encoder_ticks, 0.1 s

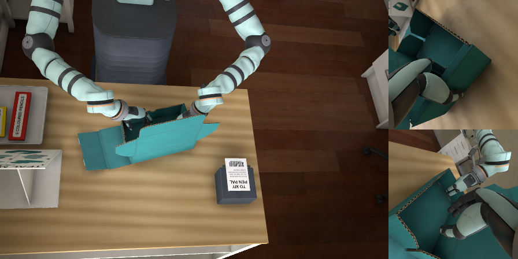R joints 65 27 -41 77 108 -83 -39, 553 6 110, 20 14 -97, -25 97 8, 28, tips 13 19 105, 18 59 106, 4 60 106. L joints 52 50 -46 95 92 -81 -11, 519 186 25, 8 29 -96, -23 94 26, 4, tips 13 -30 104, 18 -47 105, 4 -47 104. Torso joints 208. Base. Camera 1066 -64 1221, -40 21 -89, 7 98 19
2790,2357,1584,2920,3282,1102,1604,28,13,19,105,18,59,106,4,60,106,2638,2613,1519,3129,3095,1122,1924,4,13,-30,104,18,-47,105,4,-47,104,208,0,0,2048

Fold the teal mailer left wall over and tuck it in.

2767,2337,1570,3008,3226,1154,1669,28,13,18,105,18,59,106,4,59,106,2648,2607,1513,3104,3129,1104,1881,0,17,-56,92,17,-33,98,4,-37,99,208,0,0,2048
